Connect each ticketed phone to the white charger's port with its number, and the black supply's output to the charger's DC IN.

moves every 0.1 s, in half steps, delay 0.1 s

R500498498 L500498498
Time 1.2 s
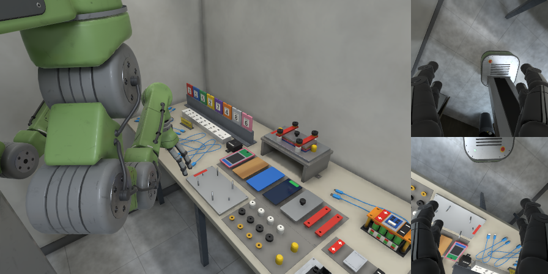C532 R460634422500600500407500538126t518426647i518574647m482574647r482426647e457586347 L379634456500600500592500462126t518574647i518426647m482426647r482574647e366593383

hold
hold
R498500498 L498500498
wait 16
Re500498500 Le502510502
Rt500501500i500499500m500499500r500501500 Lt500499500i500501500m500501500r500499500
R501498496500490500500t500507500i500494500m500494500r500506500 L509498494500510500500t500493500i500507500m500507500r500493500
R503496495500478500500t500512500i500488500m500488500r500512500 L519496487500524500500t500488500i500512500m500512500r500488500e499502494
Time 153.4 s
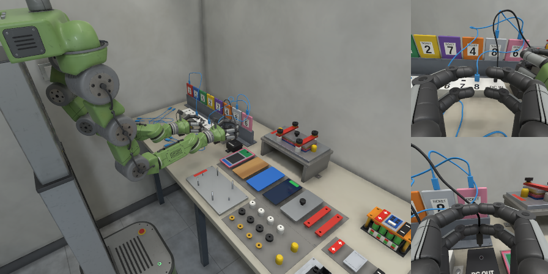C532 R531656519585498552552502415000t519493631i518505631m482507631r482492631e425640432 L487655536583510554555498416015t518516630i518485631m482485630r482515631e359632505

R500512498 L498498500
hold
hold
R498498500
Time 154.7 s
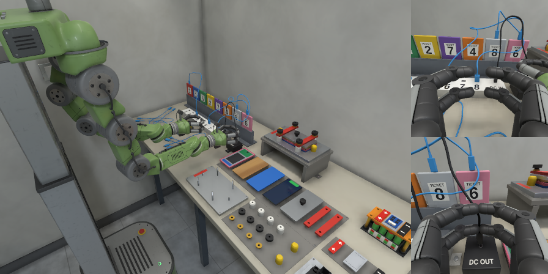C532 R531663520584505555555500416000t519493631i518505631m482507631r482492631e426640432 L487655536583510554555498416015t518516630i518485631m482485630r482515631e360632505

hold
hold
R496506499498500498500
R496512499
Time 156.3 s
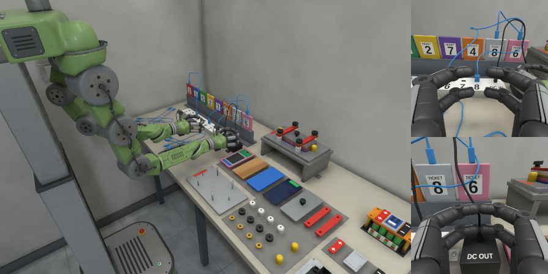C532 R531666520584505554555499416000t519494631i518505631m482507631r482492631e427640433 L487655536583510554555498416015t518516630i518485631m482485630r482515631e360633505

Rt500509495i500486491m500487492r500513492
hold
hold
hold
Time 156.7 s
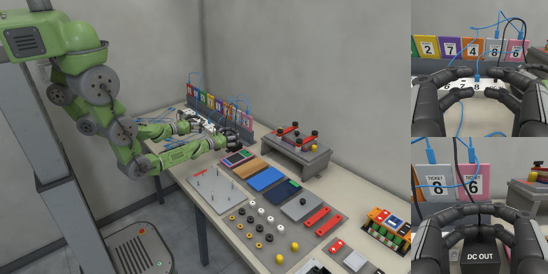C532 R531666520584505554555499416000t519494630i518505631m482507631r482492631e426640433 L487655536583510554555498416015t518516630i518485631m482485630r482515631e359633505

hold
Le500508500
Re500502500 Le498516500
hold
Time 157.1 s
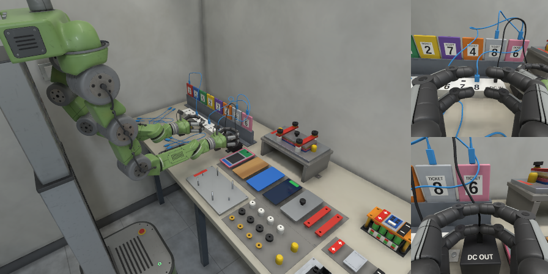C532 R531666520584504554555499416000t519494631i518505631m482507631r482492631e426640433 L487655536583510554555498416015t518516630i518485631m482485630r482515631e359633505

Re502496502 L496498499e498516500
R498496500t500505496i500490493m500490494r500510494 L482494500497500505500e484510501
R498498500t500498498i500500496m500499497r500502497 L465486503491500513500
R496500497t500492500i500509499m500507499r500494499 L435476507482498521500
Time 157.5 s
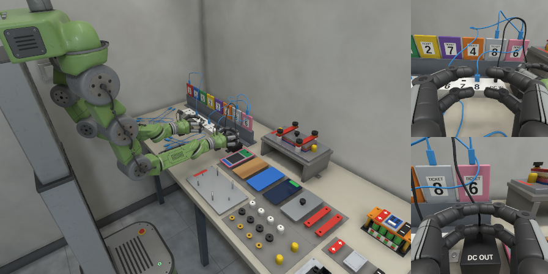C532 R531666520584504554555499416000t519494630i518505631m482507631r482492631e426640433 L486655536583511554555498416015t518516630i518485631m482485630r482515631e358636505

R496504497t500492501i500510500m500508500r500493500 L414468509472496527500
R491508494m500508501r500492501 L412470513455492522500
R487504491m500504501r500496501 L425480520441484509500
R475498485500500502500t500499500i500502500 L444492525430470494500
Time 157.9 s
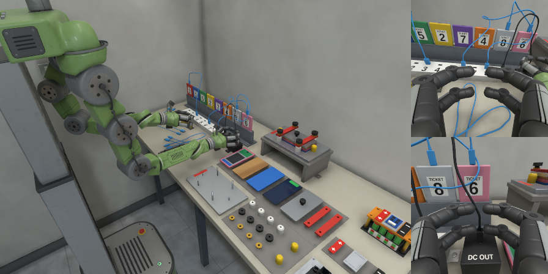C532 R530666519584504554555499416011t519486631i518513630m482514630r482486630e426640433 L471650538578535552558490419015t518516630i518485631m482485630r482515631e345629504

R460490478499500504500 L457500530424460483500
R454482476497500505500e475506474 L470502527434462483500e503504486
R455472483494500509500e464502464 L476502520450468486500
R457468489492500511500 L480502516460472488500
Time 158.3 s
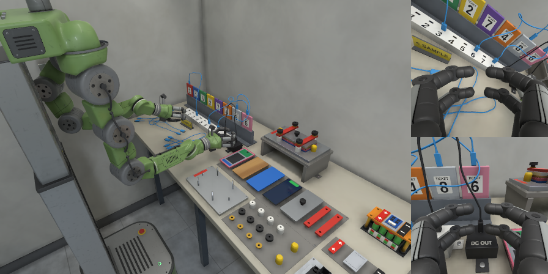C532 R524664516584506554554499416014t519485631i518515631m482515630r482485631e420641427 L462650544571553546570451449015t518516630i518485631m482485630r482515631e342627501

R456470493492500511500 L480504516463474491500
R450462496491500516500 L480500520459468490500
R436452501488502528500 L475502524451460488500
R424450511486502538500 L471502525444454487500
